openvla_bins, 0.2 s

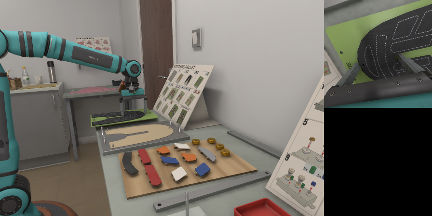R -144 23 1096, 4 97 23, -95 12 -31, 110. Camera 310, -4 -97 -24

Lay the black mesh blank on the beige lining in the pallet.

128 128 128 128 128 128 234
